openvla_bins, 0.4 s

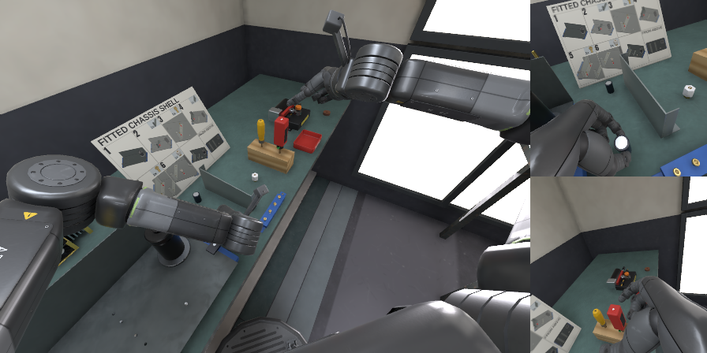R 87 -212 538, -67 16 73, 49 -64 59, 47, tips 15 4 125, 15 89 125, 6 44 74, -10 40 66, -21 39 60. L -84 135 646, 22 35 91, 86 37 -35, 10, tips 14 -27 124, 18 -61 126, 6 -44 69, -9 -40 60, -21 -39 55. Base. Head -16 47. Camera 632, -1 -68 -73

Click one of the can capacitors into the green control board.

128 128 128 128 128 128 125 128 128 128 128 128 128 128 128 128 128 128 128 128 128 128 127 86 83 128 128 128 0 129 128 128 128 128 128 128 128 126 128 127 127 128 127 126 128 128 128 128 128
